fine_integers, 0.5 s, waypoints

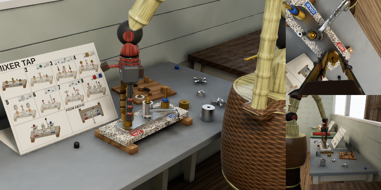R 363 377 108, -1 0 -100, -90 44 0, 39. Base. Camera -808 1242 810, 72 -57 -40, -60 -80 4
36311,37716,10826,16640,-26574,-3,3899,0,0,0

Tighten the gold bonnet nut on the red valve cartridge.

36410,37597,10768,16714,-26513,2,5432,12,-25,1
